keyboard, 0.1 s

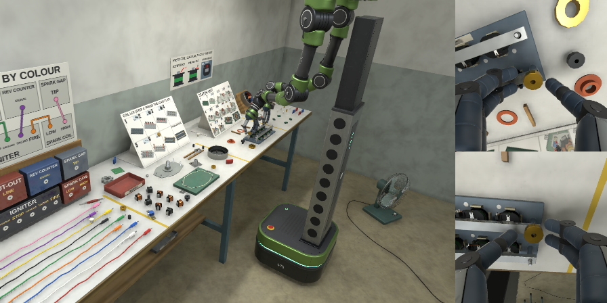R 333 851 2217, -1 100 1, 35 -1 94, 35, tips 0 -27 145, 12 26 147, -12 26 146. L 217 849 2023, -1 100 2, -81 0 -59, 36, tips 0 28 146, 12 -26 146, -12 -25 146. Base. Camera 914, 4 45 89, 100 -9 0

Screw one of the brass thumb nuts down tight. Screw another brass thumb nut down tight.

R> q11 x1 L> q11 x1
